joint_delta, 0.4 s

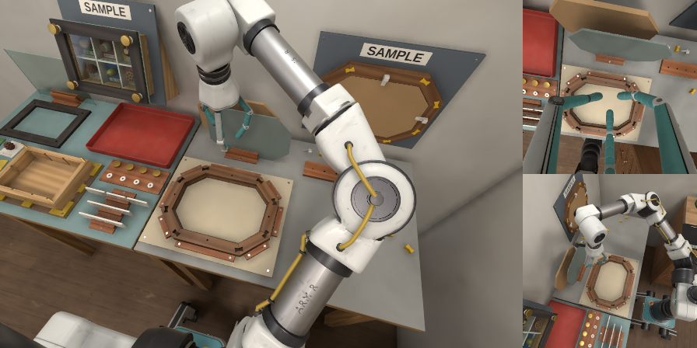R joints 141 26 -97 77 -64 103 -17, 589 -50 1083, 9 0 -100, -35 -94 -3, 34, tips 0 -23 199, 20 11 199, -20 12 199. Torso joints 171. Base. Camera 186 -238 1583, 53 13 -84, 25 -97 1

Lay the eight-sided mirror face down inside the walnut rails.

R502445425348496462841501t500500500i500500500m500500500 B500500500
